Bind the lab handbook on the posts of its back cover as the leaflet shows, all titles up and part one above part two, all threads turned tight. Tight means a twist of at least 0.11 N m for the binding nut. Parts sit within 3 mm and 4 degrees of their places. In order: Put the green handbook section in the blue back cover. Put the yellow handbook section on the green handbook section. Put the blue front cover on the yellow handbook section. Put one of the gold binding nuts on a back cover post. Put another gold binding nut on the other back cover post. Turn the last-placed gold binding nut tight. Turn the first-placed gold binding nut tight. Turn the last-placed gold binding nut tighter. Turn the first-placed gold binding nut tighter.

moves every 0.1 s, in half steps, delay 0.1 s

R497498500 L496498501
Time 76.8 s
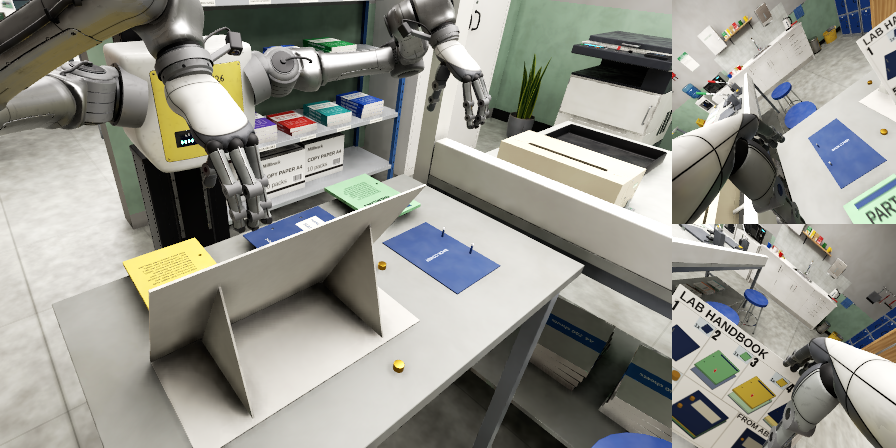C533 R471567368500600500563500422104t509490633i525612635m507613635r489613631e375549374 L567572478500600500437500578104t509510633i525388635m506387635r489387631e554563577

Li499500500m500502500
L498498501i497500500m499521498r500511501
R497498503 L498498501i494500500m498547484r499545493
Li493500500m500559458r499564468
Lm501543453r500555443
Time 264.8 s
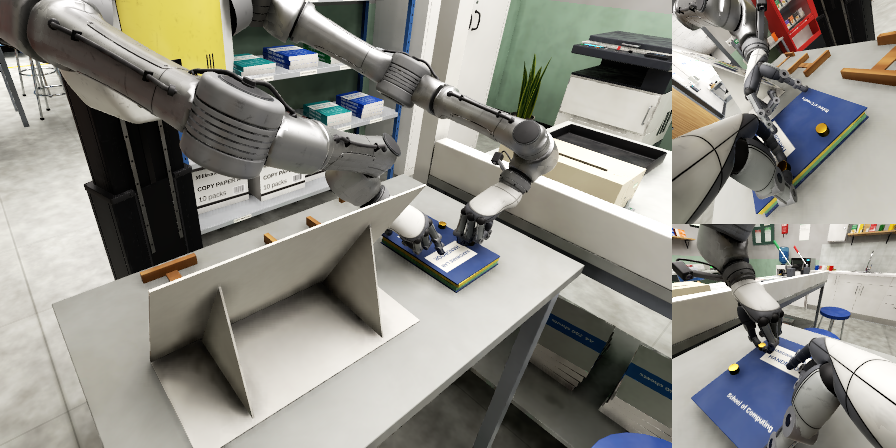C533 R550631438529585544581503441076t508487632i517611634m507547581r489543572e471544370 L582633440497600497591503542003t517463622i519435623m507453572r489456564e543561499

R494522502 L497498500503520500500
L497498500503498500500t500501499
L497498500503458500500t500501500i500499500
L498498501502420499500t500503500i500497500
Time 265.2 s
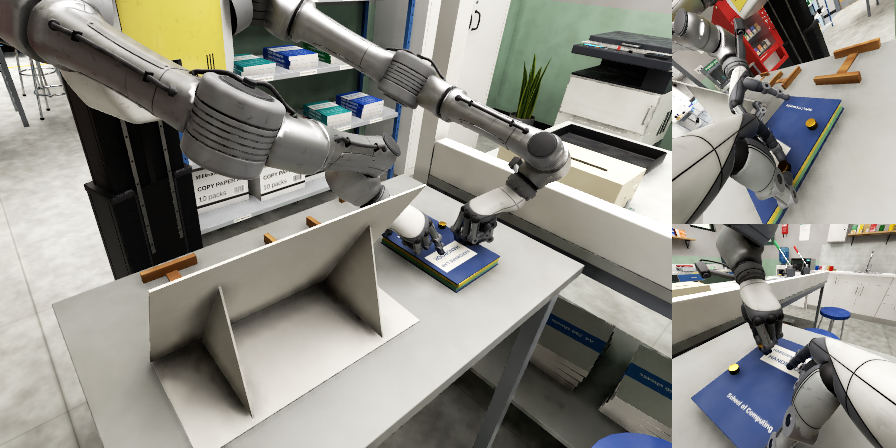C533 R550631438530585544581502441076t508487632i516611634m507547581r489543572e471544370 L582633439497600499596503526006t517465622i519433624m507453574r489456566e542560494

L498500504500400500500t499503500e496540646
L498498504497396500500m500500501
L497498503497396500500m500500503r500500503
L498498501497396500500t500501500i499499500m500500504r500500504
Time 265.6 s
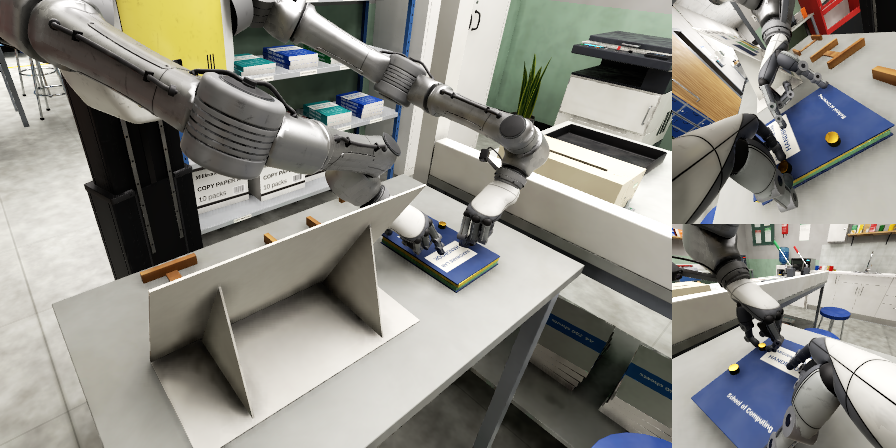C533 R550631438530585544581502441076t508487632i516611634m507547581r489543572e471544370 L582633440499600499565502576010t517468622i519430624m507453574r489456566e541565516

L498500501497396500500m500500504r500500504
L497500500496396498500
R494524500 L493500498496398498500m500500502
L493498498496398498500r500500501e434582522
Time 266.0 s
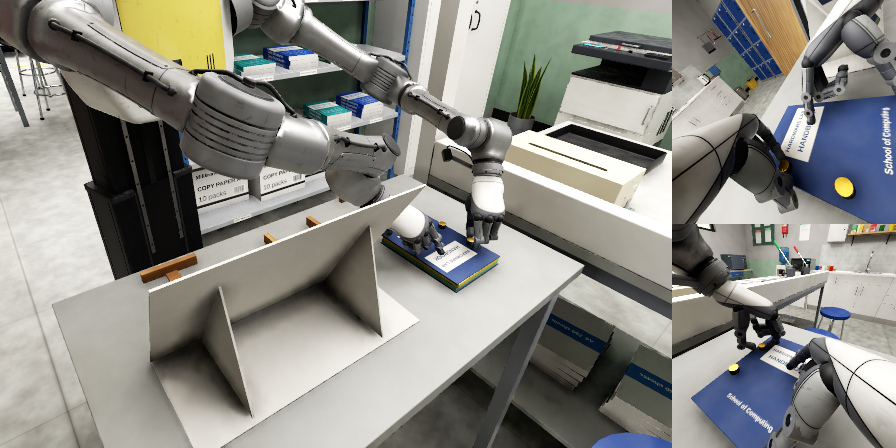C533 R550631438530585544581502441076t508487632i516611634m507547581r489543572e471544370 L582632440500600499488501599011t517469622i518429624m507453579r489456571e532574539

L495500497497398497500
L499502498497404497500
L499500498499440496500
L499500498500476497500
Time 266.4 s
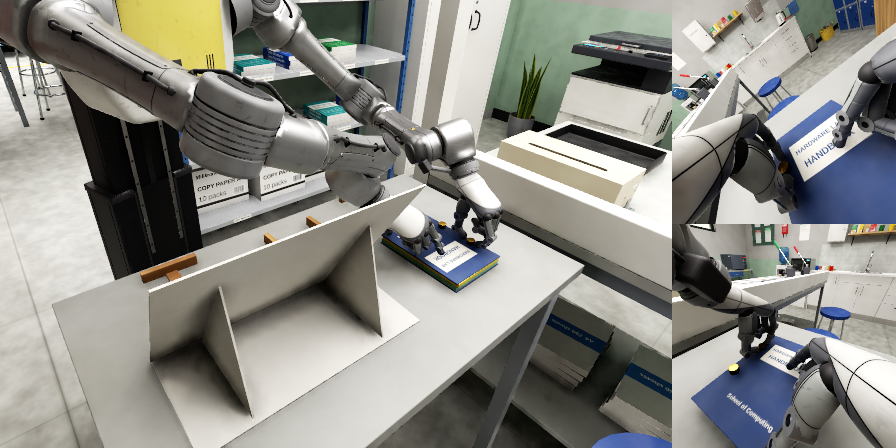C533 R550631438530585544581502441076t508487632i516611634m507547581r489543572e471544370 L582632440501600497428503570011t517469622i518429624m507454580r489456571e519590536

hold
hold
hold
hold
L500500497
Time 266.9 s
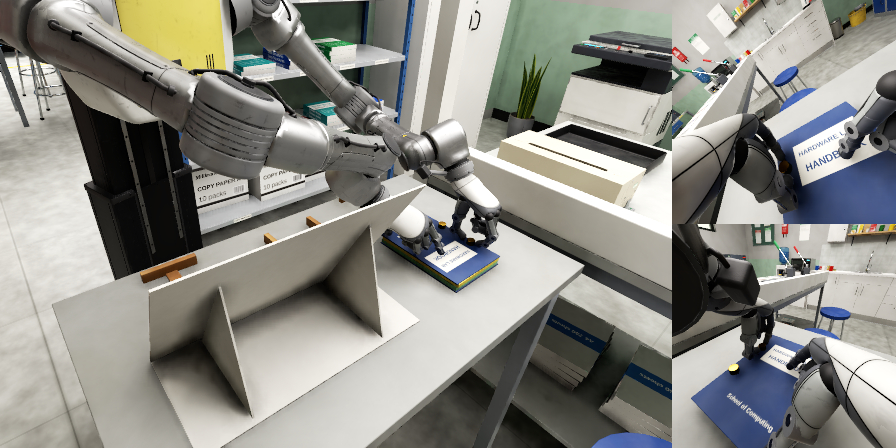C533 R550631438530585544581502441076t508487632i516611634m507547581r489543572e471544370 L582632440502600498426503567011t517469622i518429624m507454580r489456571e519591535

L502502496
hold
hold
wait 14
L502500499500502500500t500498500i500503500
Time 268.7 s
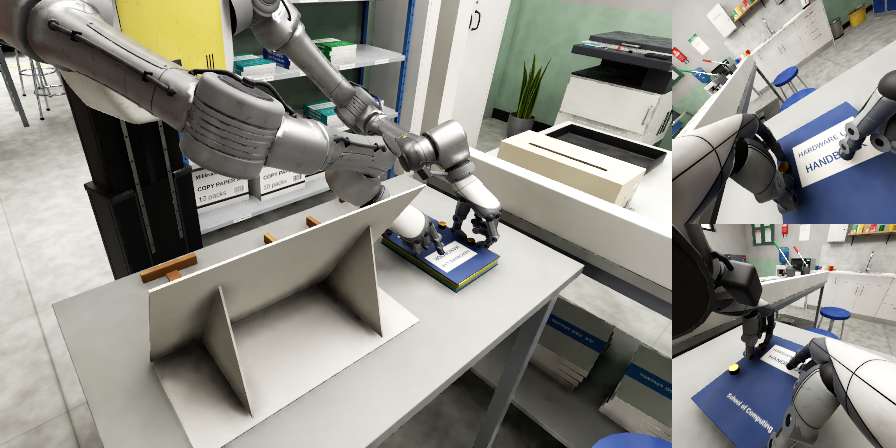C533 R550631438530585544581502441076t508487632i516611634m507547581r489543572e471544370 L582633440503600498426503567011t517469622i518429624m507454580r489456571e519591535

Lt501496501i501505500
hold
L499500498500506500500t501496500i501505500
L500500497500544500500t500501500i500505500
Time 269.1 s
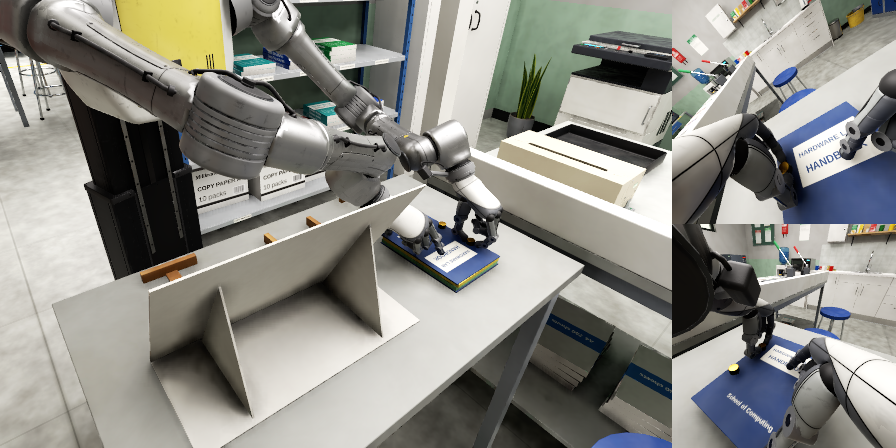C533 R550631438530585544581502441076t508487632i516611634m507547581r489543572e471544370 L582633440502600498427503568006t517466623i519434624m507454580r489456571e520590535

L500500497500588500500i500505500
L503500500500608500500t500495499i500502499r500500499
L504502502501608502500t501490497i501504497m500500497r500500497e573402487
R494526500 L504502502500608503500t501487496i501507496
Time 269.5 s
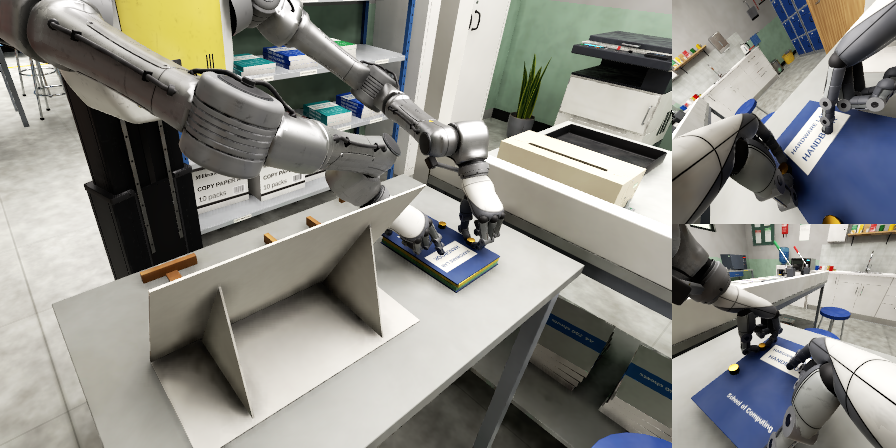C533 R550631438530585544581502441076t508487632i516611634m507547581r489543572e471544370 L582633440502600498486502599005t517465622i519436623m507453579r489456570e533572538

L502500499500610503500t501489497m500500496r500500497
L502500496500614503500t501491498m500500497r500500497
L500500497500618503500t500492498m500500497r500500497
L499500496500620503500t500492498m500500497r500500497
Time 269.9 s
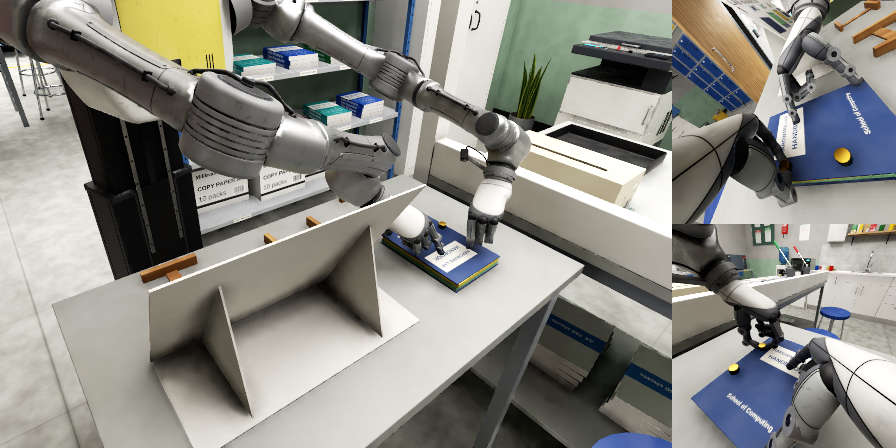C533 R550631438530585544581502441076t508487632i517611634m507547581r489543572e471544370 L583633439500600497553502585003t517463622i518435623m507453575r489456567e540566526

L497500497503618503500t500493498r500500497
L496500498504594502500t500497499i501504499m500500499r500500499
L496498501504560502500t500501500i500501500m500500502r500500502
R494524502 L497498503503530500500i500499500
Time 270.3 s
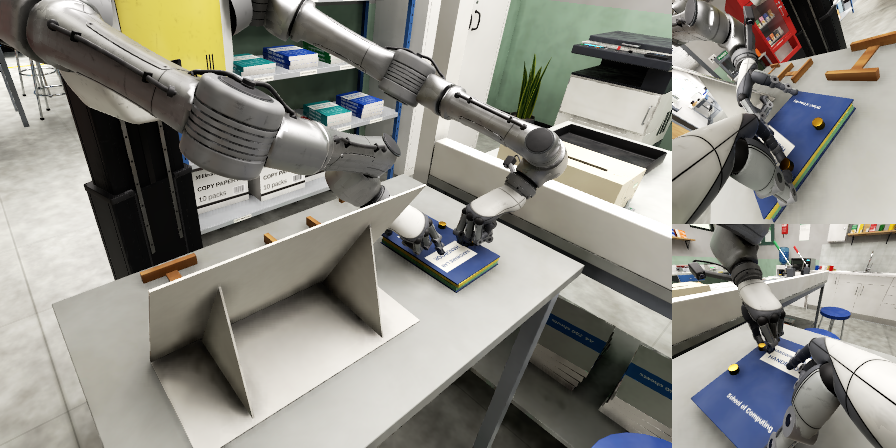C533 R550631438530585544581503441076t508487632i517610634m507547581r489543572e471544370 L582633438497600497597504525003t517463622i518434624m507453573r489456565e542557489

L498500504503510500500t500502500
L498502504503472500500i500500499
L498502504502428499500t500503500i500499500
L498500507502398499500t499504500i499496500e506542671
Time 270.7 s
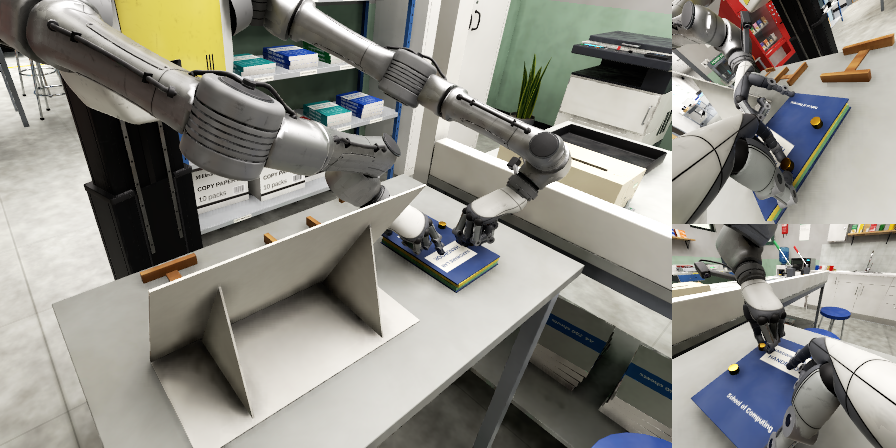C533 R550631438530585544581503441076t508487632i517611634m507547581r489543572e471544370 L583633439498600499591503542005t517465622i518433623m507453575r489456567e543560497

L498498507498386501500t499504500
L500500503497382500500
L498500501496380498500t500501500i500498500
L494500500496384498500
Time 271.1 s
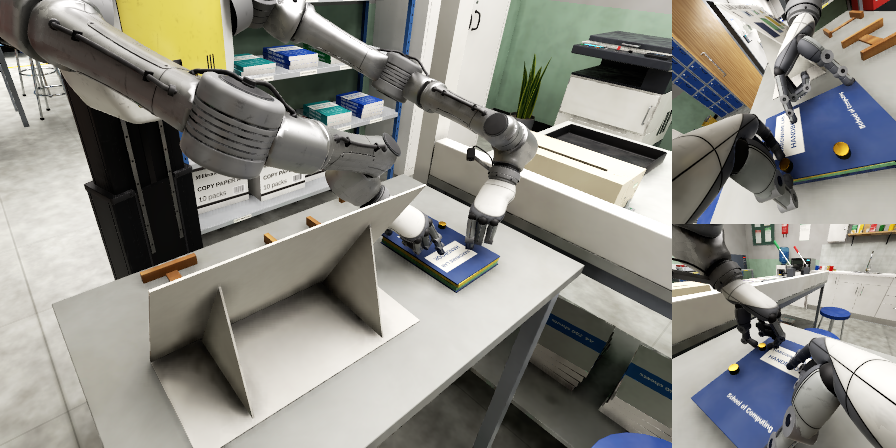C533 R550631438530585544581502441076t508487632i517611634m507547581r489543572e471544370 L583633440499600500541501591011t517468622i518429623m507453575r489456567e541565522

L492500499494388500500e444560579
L493498498494390500500t500498501i500501501m499500505r500500505e429588543
L495498497495388497500t501496501i500504501
L497498497496396495500
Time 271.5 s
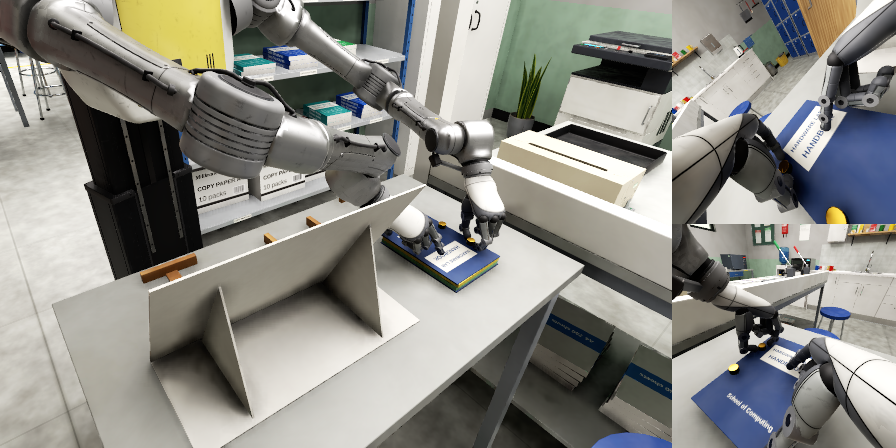C533 R550631438530585544581502441076t508487632i517611634m507547581r489543572e471544370 L583633440500600499464501593010t517468622i518429623m507454577r489457569e531575539

L497498497497426497500t501495500i500505500
R496522501 L497500497500476497500t500500499i501506500m500499501
L499502496500544497500t500500499
L500502497502592499500i501506500
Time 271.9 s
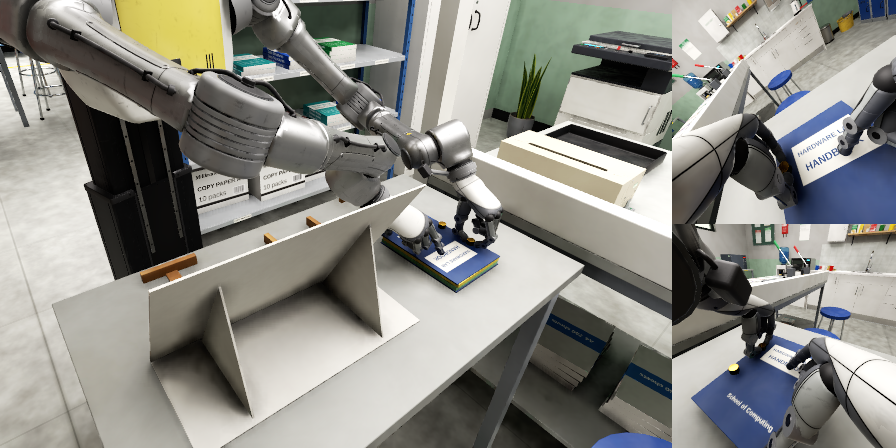C533 R550631438530585544581502441076t508487632i516611634m507547581r489543572e471544370 L582633440502600498433503574006t517466623i519434624m506453580r489456571e521589536

L503500500500608500500t501495499i500502499e579396509
L504502502500608503500t501491498i500504498m500500497r500500497
L503502500500608503500t501487497i501507496
L502500499500610503500t501489497i501508497m500500496r500500497
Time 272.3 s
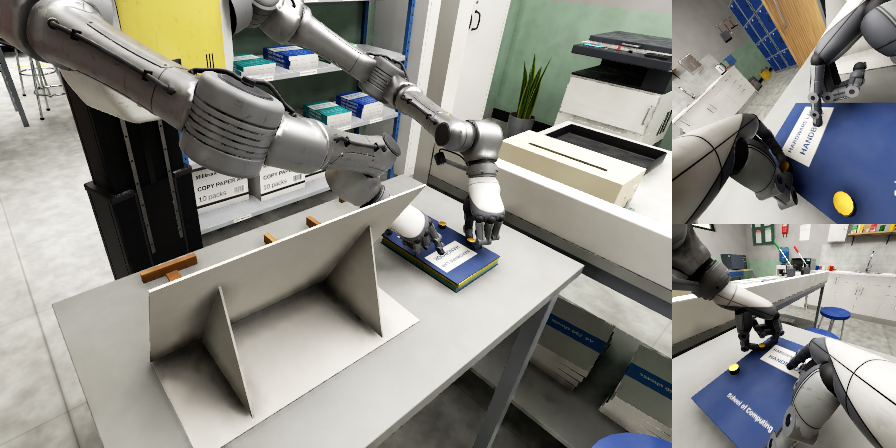C533 R550631438529585544581502441076t508487632i516611634m507547581r489543572e471544370 L583633440501600498501502600004t517465622i519435623m507453579r489456570e534571538

L497500497500616503500t501491497i502509496m500500497r500500497
L497500497500618503500t501492497m500500497r500500497
L497500497500618503500t501492497m500500497r500500497
L496500498503614503500t500494498i501507497
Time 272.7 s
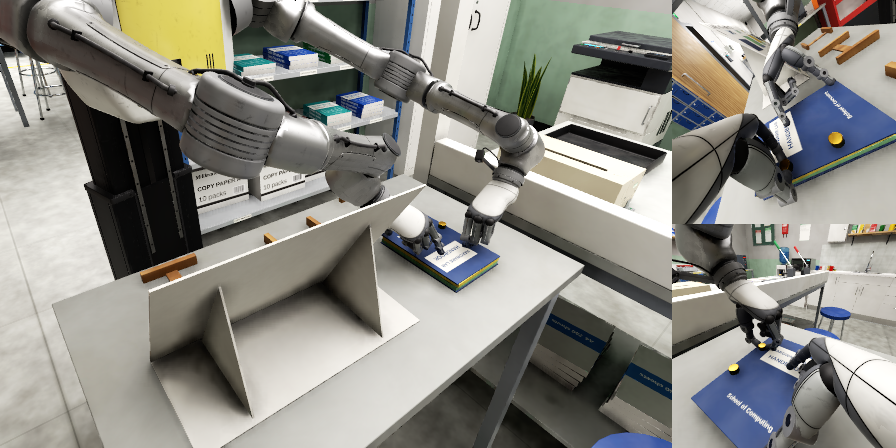C533 R550631438530585544581502441076t508487632i516610634m507547581r489543572e471544370 L583633439499600497573503568003t518463622i519434623m507453575r489456566e542563516

L496498498504586502500t500498500i500503500m500500501r500500501
L496498501504550502500t500501500i500500501r500500502
L497498503503522500500t500501500
Lt500502500i500500499
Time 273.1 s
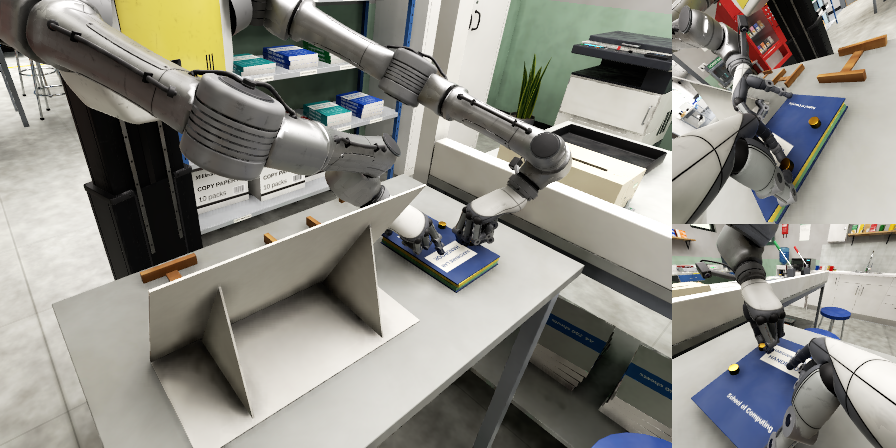C533 R550631438530585544581502441076t508487632i516610634m507547581r489543572e471544370 L582633439496600498597504522004t517463622i518433624m507453575r489456567e542556486

Lt500502500i500500499
Lt500504500i500498499
Lt499504500i500497499
hold
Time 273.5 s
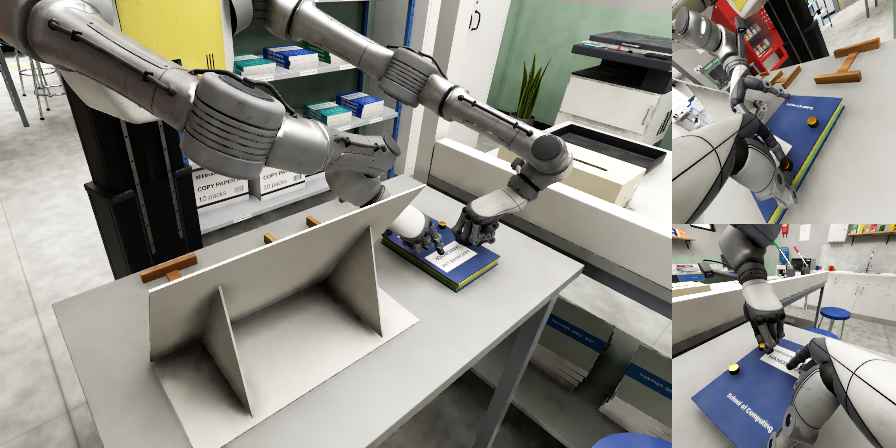C533 R550631438530585544581502441076t508487632i516610634m507547581r489543572e471544370 L583633439497600499598504521009t517467622i518430623m507453575r489456567e541556485

hold
Li500500501m500500501
L496500501500478500500
L497500503502438499500i500501500
L500500506500404500500t500501500r500500501e507540659
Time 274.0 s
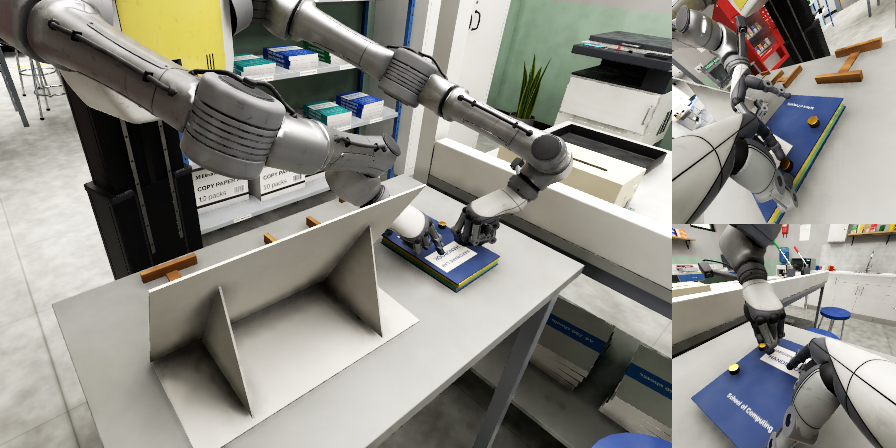C533 R550631438530585544581502441076t508487632i516610634m507547581r489543572e471544370 L582633439497600499595503531011t517468622i518429623m507453576r489456567e543559495

L500500506497388500500
L498498504497384500500
L497498503497384500500i500500501m500500501r500500501
R494524500 L497500503496386498500
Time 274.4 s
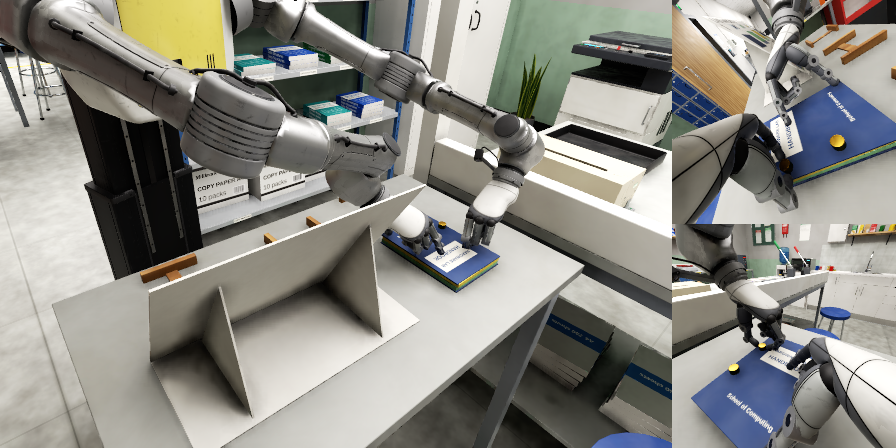C533 R550631438529585544581502441076t508487632i516610634m507547581r489543572e471544370 L583633440499600499546501589011t517469622i518430623m507453576r489456568e540566527

L494500500496390498500i500500501m500500503r500500502e450550590
L493500498496392498500t500499501i500501501m500500504r500500503
L495500497495388497500t501496501i500504500m500500503e425598520
L497500497495390497500i500505500
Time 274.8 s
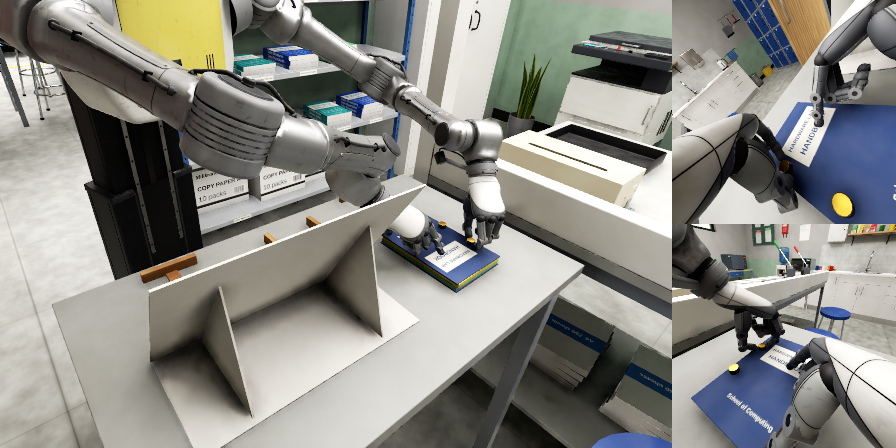C533 R550631438530585544581502441076t508487632i516610634m507547581r489543572e471544370 L582633440500600499470501595010t517468622i518430624m507453579r489456571e529578540

L497500497497416497500t501495500i500506500
L499500498499456496500t500499500i500505500
L500500497500524497500t500498499i500501499
L500502497502582499500t501494498i501504498m500500499r500500499
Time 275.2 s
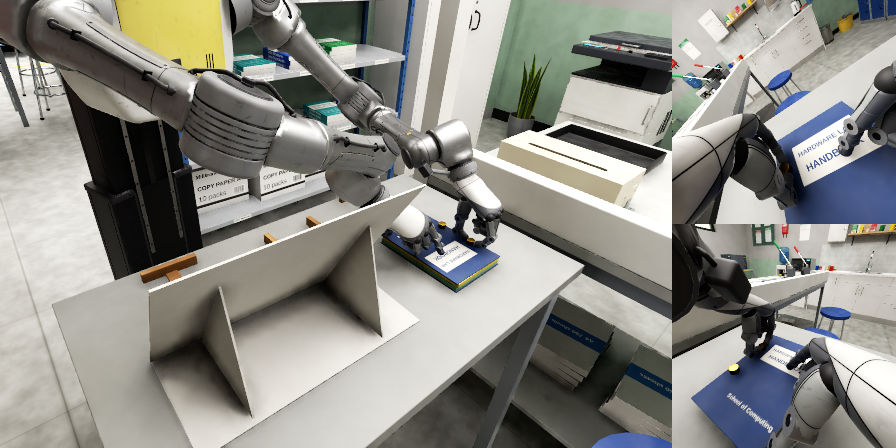C533 R550631438530585544581502441076t508487632i516610634m507547581r489543572e471544370 L582632440502600498429503570006t517466623i518435624m507453580r489456571e521589536

L503502500500606500500t501490497i501507496m500500496r500500497
L504500502500608500500t501488497i502509496e572406486
L506500500500606500500t501489497m500500496r500500497
L506500498500608503500t501491498m500500497r500500497
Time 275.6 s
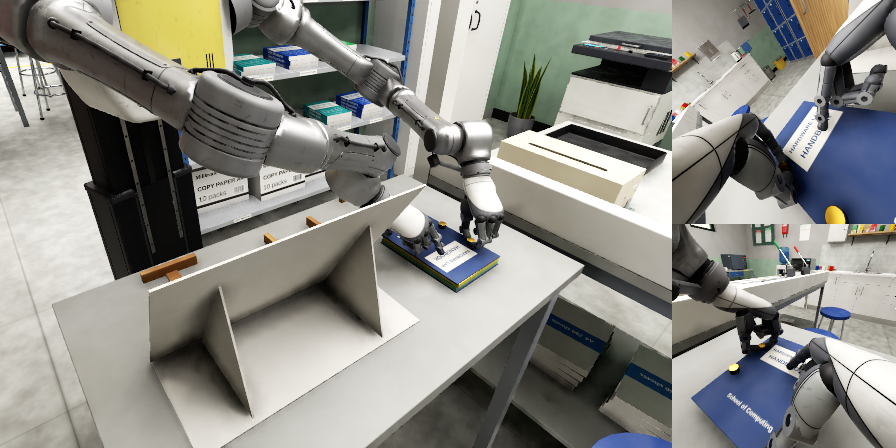C533 R550631438529585544581502441076t508487632i516611634m507547581r489543572e471544370 L582633440501600498486502599004t517464622i519436623m507453577r489456569e534571539

L505500496500610503500t501491498m500500497r500500497
L502500496500614503500t501491498m500500497r500500497
L500500497500618503500
L499500496501620502500t501492498m500500497r500499497
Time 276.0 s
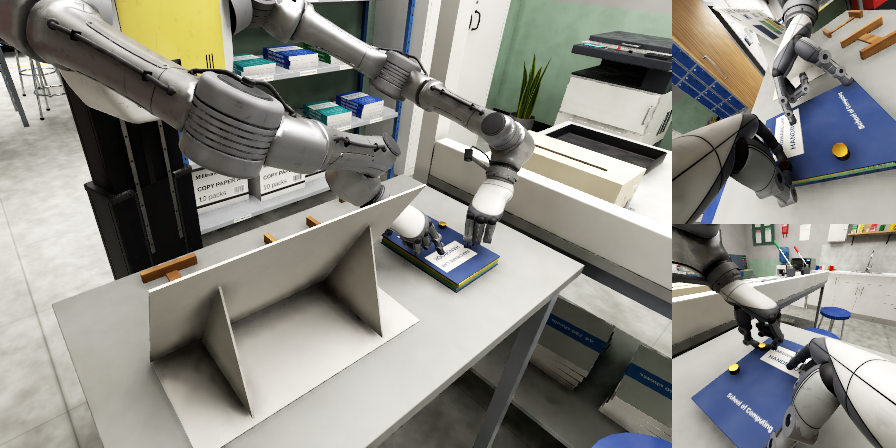C533 R550631438530585544581502441076t508487632i516611634m507547581r489543572e471544370 L582633439500600497559503580003t517463622i519435623m507453573r489456566e542564520

R496522501 L499500496503598503500t500497499i500505499m500500499r500500499
L497498497504564502500t500501500i500501500m500500501r500500501
L497500500504532499500i500501500
R494522502 Lt500501500i501500500m500500502
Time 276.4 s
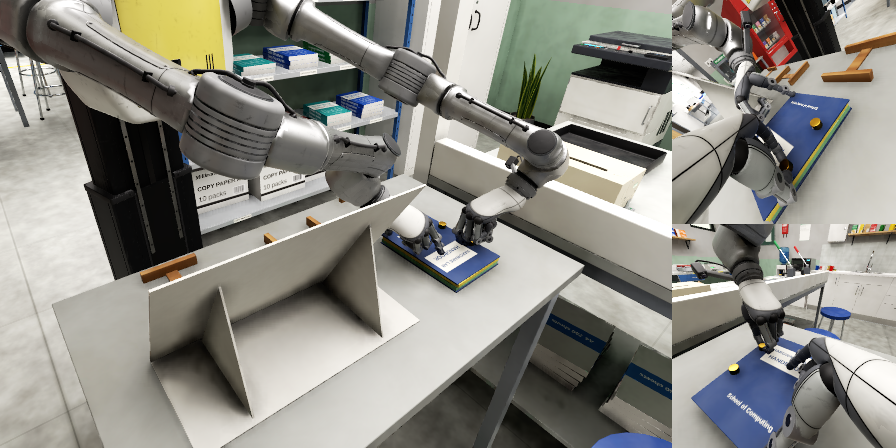C533 R550631438530585544581502441076t508487632i516610634m507547581r489543572e471544370 L582633439496600497596504526004t517463622i519434624m507453571r489456564e542557489

L498502504503478500500t500502500i500500499
L500500503501436502500t500502500i500499500
L500500506500408500500t499504500i499496500e508534648
L500498506499398498500t500504500i500496500
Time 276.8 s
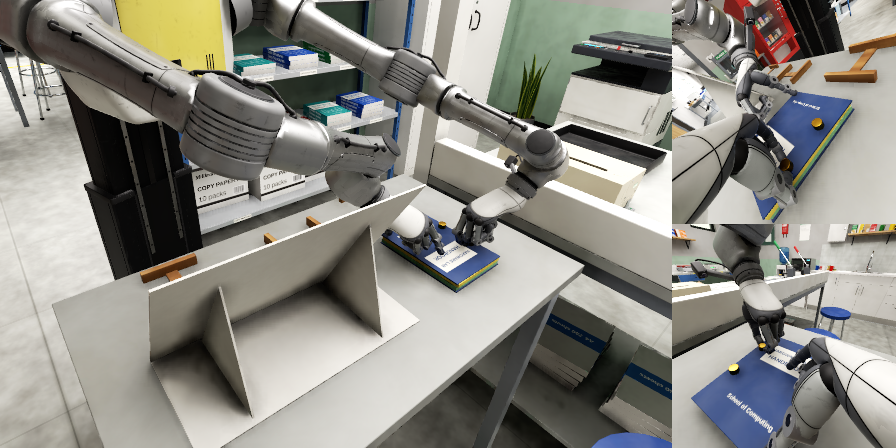C533 R550631438530585544581502441076t508487632i516611634m507547581r489543572e471544370 L582633439497600499592503540006t517465622i519432623m507453573r489456565e543559496

L497498503497396500500
L497500500496394501500t500501500i500498500
L498500501497394500500t500501500i499500500m500500503r500501503
L497500503497396500500m500500504r500501504
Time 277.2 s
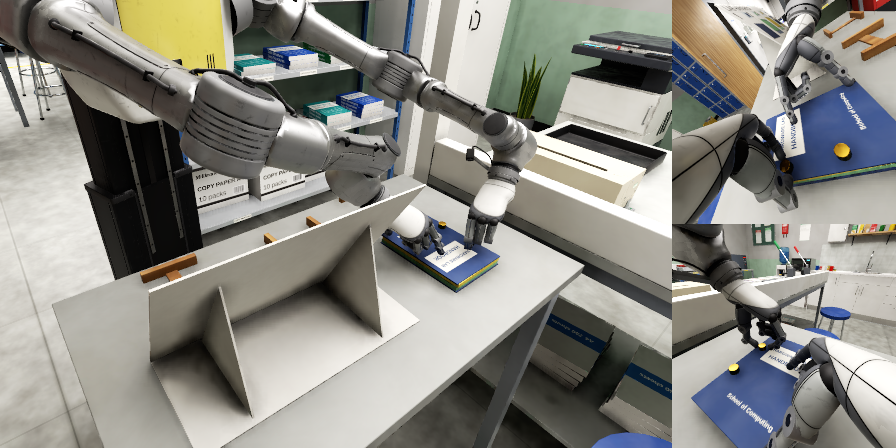C533 R550631438529585544581502441076t508487632i516611634m507547581r489543572e471544370 L583633439499600499533502594011t517468622i519428623m507453573r489456565e539566531

L494500500496398498500m500500504
L493498498496398498500m500500503r500500502
L493498495496396498500
L495500497497396497500m500500502r500500502
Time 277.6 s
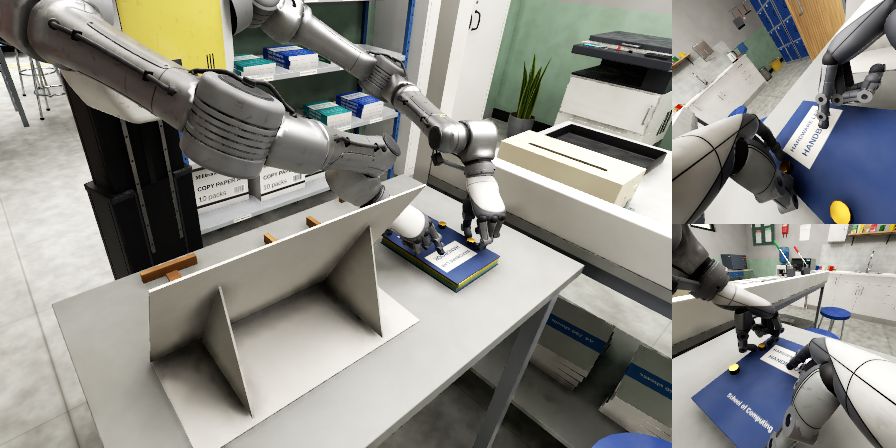C533 R550631438529585544581502441076t508487632i516611634m507547581r489543572e471544370 L583633440500600499471501596012t516469622i518429623m507453578r489457569e533572540

L497500497499420496500
L499500498499460496500
Lm500500501
hold
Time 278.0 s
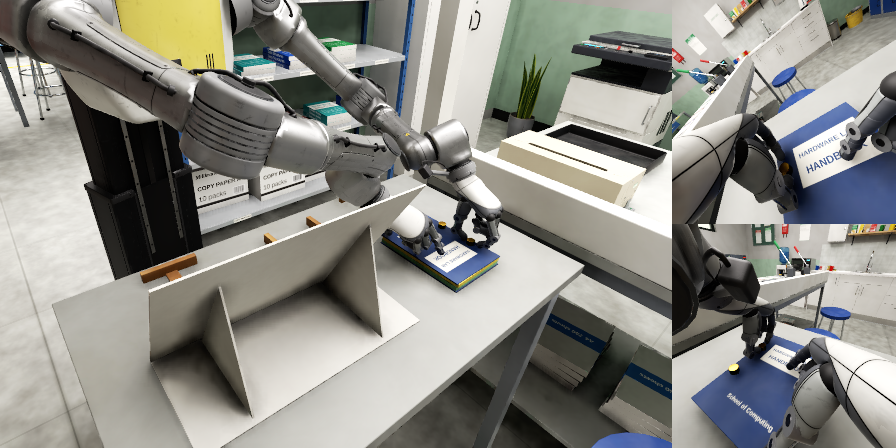C533 R550631438530585544581502441076t508487632i516611634m507547581r489543572e471544370 L582633440502600498426503567012t516469622i518429623m507453579r489457571e523586538

hold
hold
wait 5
Ri497487503
hold
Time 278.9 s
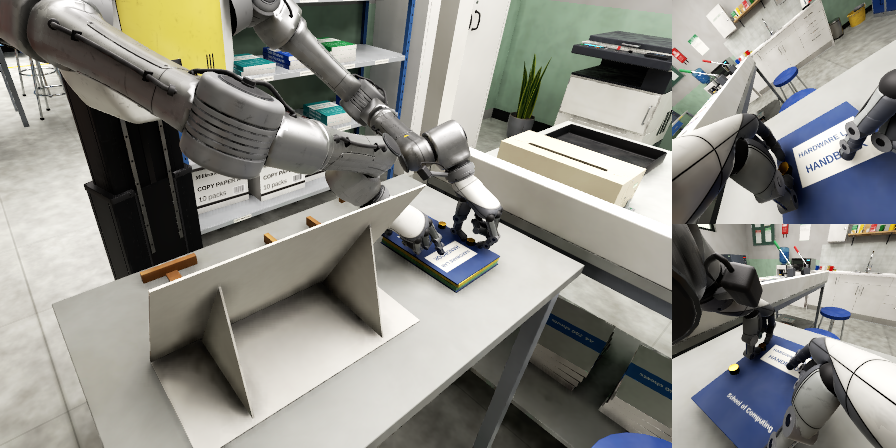C533 R550631438530585544581502441076t508487632i516611634m507547581r489543572e471544370 L582633440503600498426503567012t516469622i518429623m507454580r489457571e523586537

hold
hold
hold
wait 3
Le481524484
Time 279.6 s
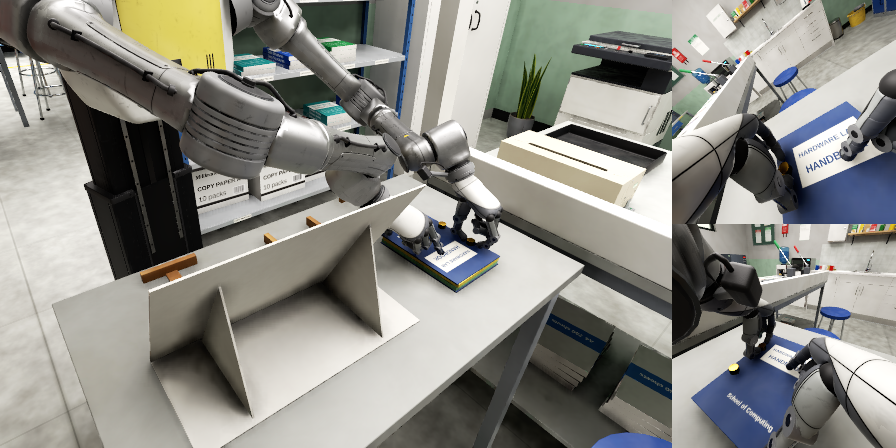C533 R550631438529585544581503441075t508487632i516610635m507547581r489543572e471544370 L582633440503600498426503567012t516469622i518429623m507454580r489457571e523586537

Le460550466
L499500498e447564453
Le445562445
Le441558437
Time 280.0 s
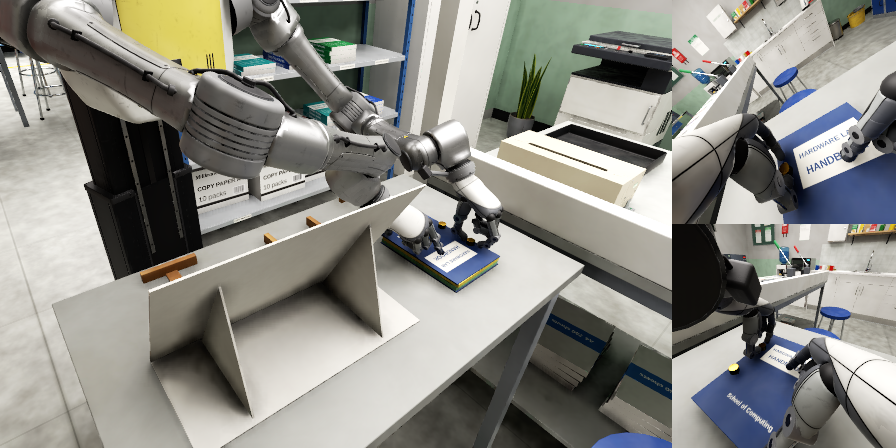C533 R550631438529585544581503441075t508487632i517610635m507547581r489543572e471544370 L582632440502600497426504567012t516469622i518429623m507454580r489457571e513597530

L500500500502498499500e442552432
Le443544427
Le459530443
L499502498
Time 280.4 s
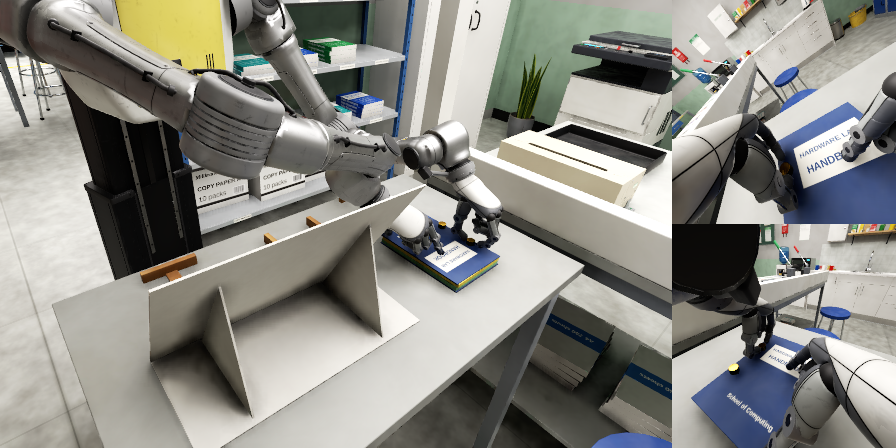C533 R550631438529585544581503441075t508487632i517610635m507547581r489543572e471544370 L582632440502600497426504567012t516469622i518429623m507454580r489457571e504605520

hold
Ri496487502
hold
hold
hold
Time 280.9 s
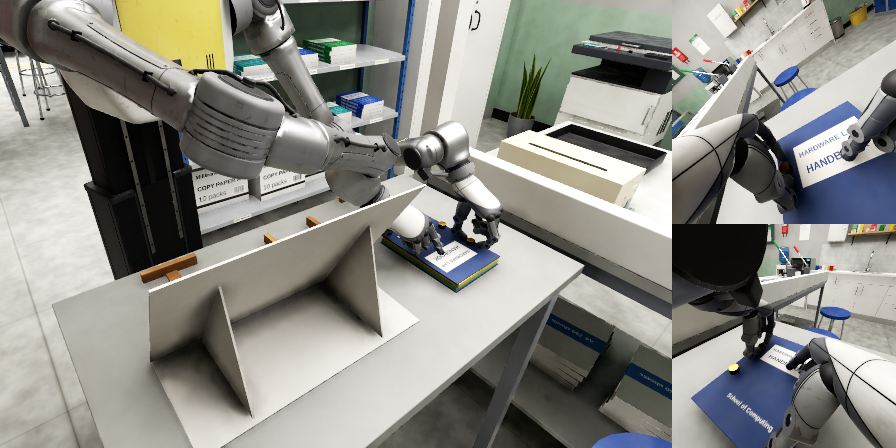C533 R550631438529585544581503441075t508487632i516610635m507547581r489543572e471544370 L582633440503600498426503567012t516469622i518429623m507454580r489457571e502607516

L498498501500502500500t500497500i500503500
L498498501500504500500t501496500i501504500
L500500500500502500500t501496500
L499500498500506500500t501496500i501504500
L500500497500544500500t500501500i500504500
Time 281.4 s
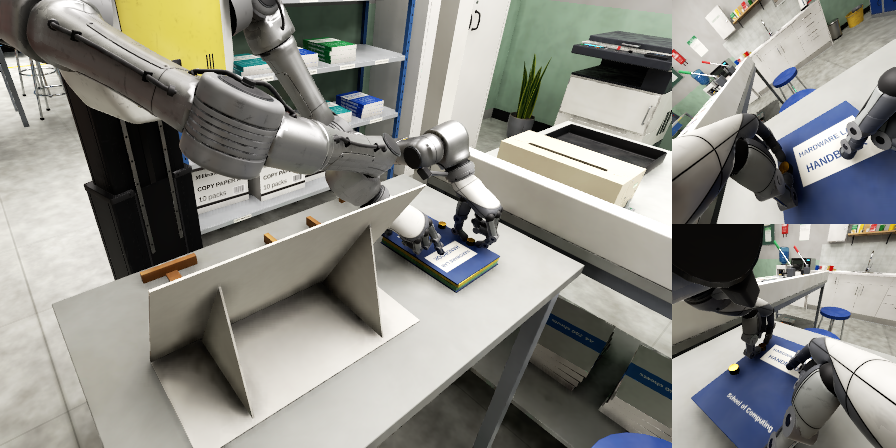C533 R550631438529585544581503441075t508487632i516610635m507547581r489543572e471544370 L582633440503600498427504568007t517466622i519432623m507453580r489457571e502606517

L502500499500586500500t500501500i500504500e573448551
L503500500501612502500i500504500
L503500500500618503500t500496499i500501499e601414517
L502500499500618503500t501492498i501504498m500500498r500499498
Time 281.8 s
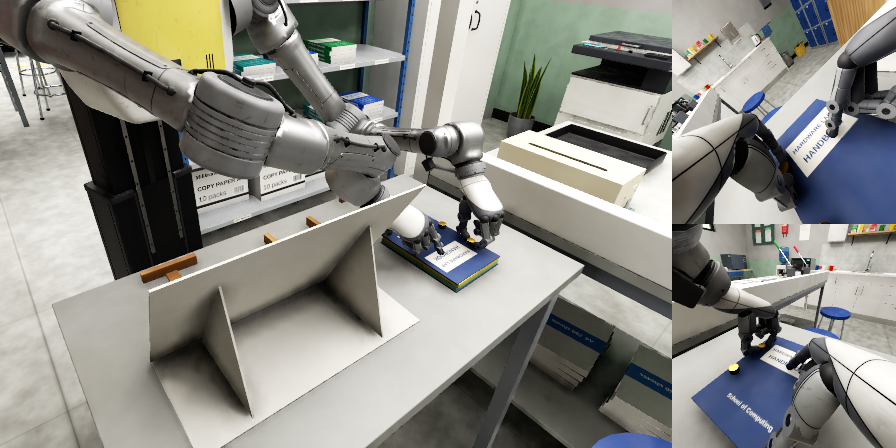C533 R550631438529585544581503441075t508487632i516610635m507547581r489543572e471544370 L582633439502600498468502595007t517467622i519435623m507453580r489457571e514598525

L499500498498618504500t501489497i501508496m500500496r500500497
L499498498498618504500t500490498r500500497
L500498497500618503500t500491498m500500496r500500497
L500500497501618502500t500492498m500500497r500500497
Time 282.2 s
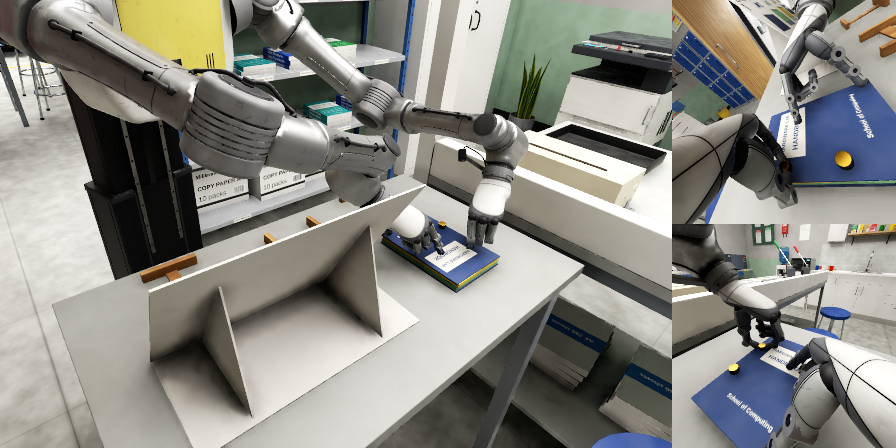C533 R550631438529585544581503441075t508487632i516610635m507547581r489543572e471544370 L582633439499600497558503582003t517464622i519435623m507453576r489457568e535576511

L499500498501614502500t500494499i501506498
L497498500501584502500t500499500i500502500m500500501r500500501
L498498501503550500500t500501500i500501500m500500502r500500502
L498498504503522500500t500502500i500500499
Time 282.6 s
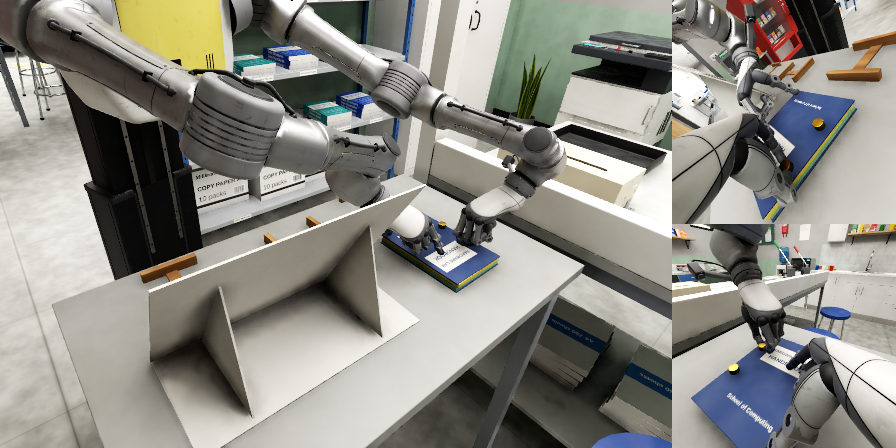C533 R550631438530585544581503441075t508487632i517610635m507547581r489543572e471544370 L582633439497600497595504530003t517463622i518434623m507453574r489457566e539564490

L498500504503500500500i500500499
L497500503503460500500t500502500i500500499
L497500503502420499500t500503500i500499500
L499498508500394500500i500498500
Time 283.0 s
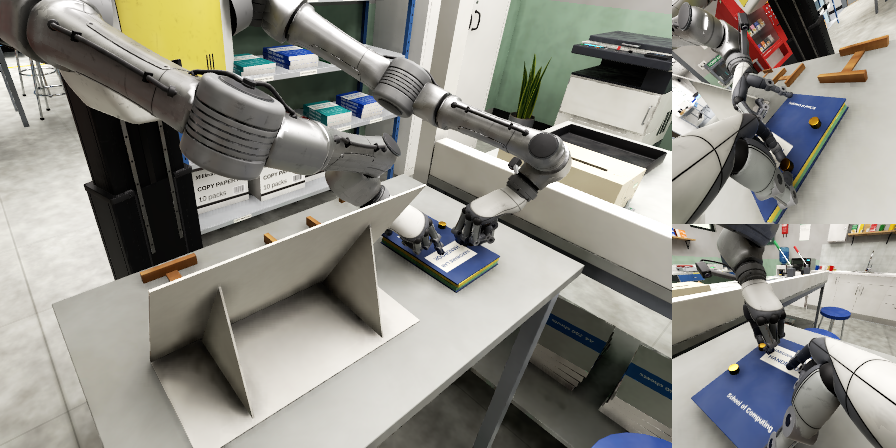C533 R550631438530585544581503441075t508487632i516610635m507547581r489543572e471544370 L582633438497600499595503531006t517465622i518433623m507453576r489457568e539563489

L500498506497384500500t500503500
L500498503497380500500t500501500i500498500m500500501
L496498501497380500500t500501500m500500502r500500502
L496498501494380500500m500500503r500500503e416584571
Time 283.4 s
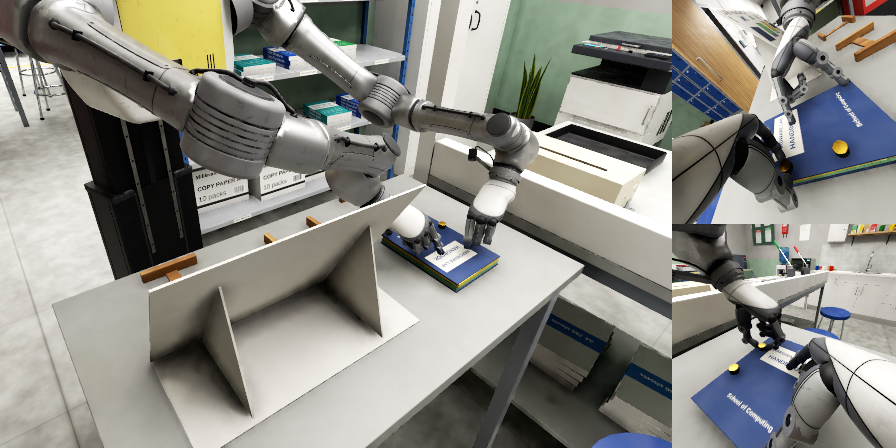C533 R550631438529585544581502441075t508487632i516610635m507547581r489543572e471544370 L583633440499600499536501593010t517468621i518430623m507453576r489457568e528584522

L497500500496380498500t500500501i500500501m500500504r500500503
L497500500496382498500t501497501i500503501r500500502e404586498
L496498498497384497500t501496501i500504501
L496498498497410497500t501495500i500505500
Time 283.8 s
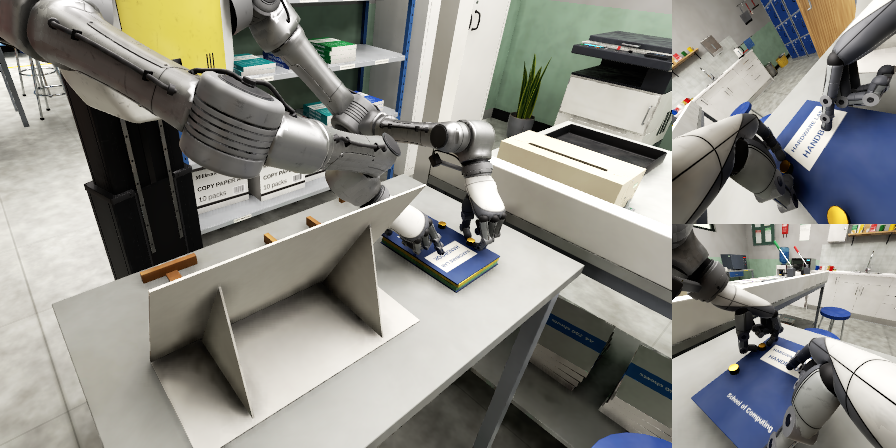C533 R550631438529585544581502441075t508487632i516610635m507547581r489543572e471544370 L583633440500600498464502593010t517468622i518430624m507454580r489457571e515597526

L497498497500444497500t501495500i500505500
L500500497500510497500t500500499i501505500
L500500497502572499500t500496499i500503499m500499499
L503500500502608499500t501492497i501506497m500500497r500500497e591426551
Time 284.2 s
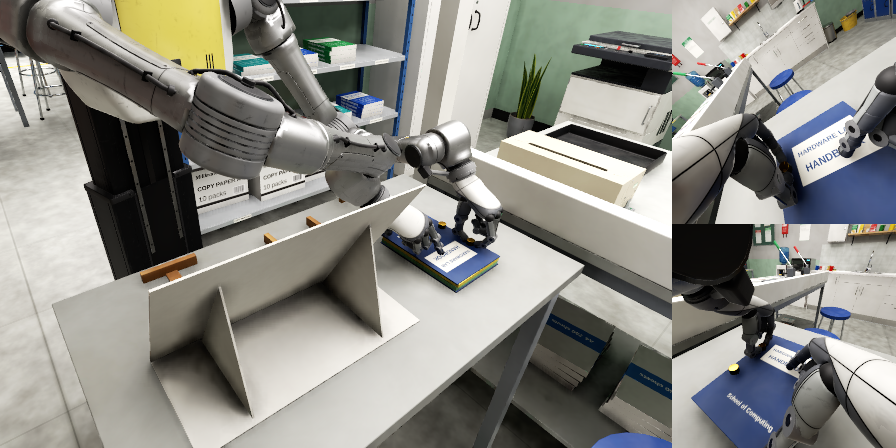C533 R550631438530585544581503441075t508487632i516610635m507547581r489543572e471544370 L582633440502600498433503574005t517466623i518435624m507454580r489457571e506604521

L503500500500616500500t501488496i501508495m500500496
L502500499498618501500t501488496r500500497e594414483
L502500499498618504500t501489497m500500497r500500497
L500498497498618504500t501490497m500500497r500500497
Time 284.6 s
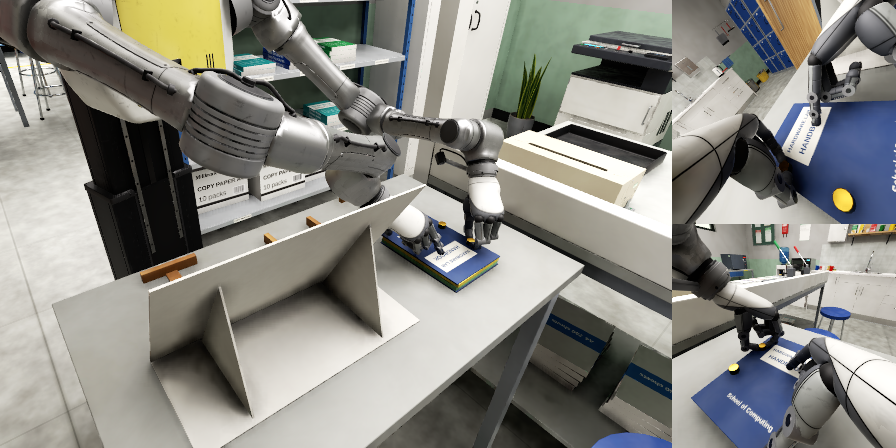C533 R550631438529585544581502441075t508487632i516610635m507547581r489543572e471544370 L582633440501600498505502600003t517464622i519435623m507453577r489457568e524588526

L500498497500618503500t501490498m500500497r500500497
L499500496501620502500t501491498m500500497r500499497
L499500496501616502500t500492498i501508497
L497498497501590502500t500497499i500504499m500500499r500501500
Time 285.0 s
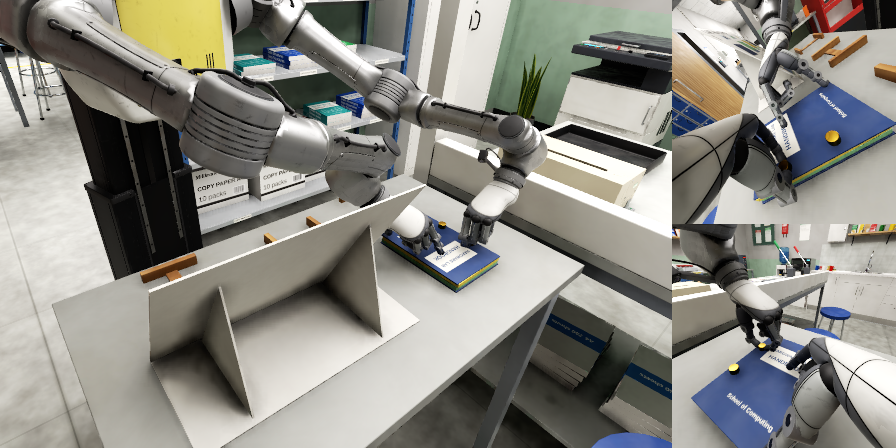C533 R550631438529585544581502441075t508487632i516610635m507547581r489543572e471544370 L582633439499600497578503563003t518463622i519434623m507453573r489456565e538571506

L499498498501556502500t500501500i500501500m500500502r500501502
L497498500503528500500t500501500i500500499
Lt500502500i500500499
hold
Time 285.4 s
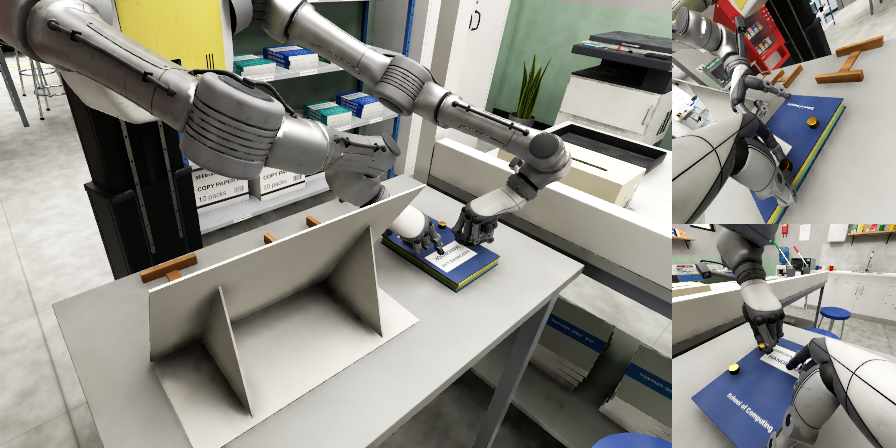C533 R550631438530585544581502441075t508487632i516610635m507547581r489543572e471544370 L582633439497600498598504522004t517464622i518433623m507453574r489457565e539561486

Lt500503500i500499500
Lt500503500i500498500
hold
L496498501
L494496502t500501500m500500502r500500502
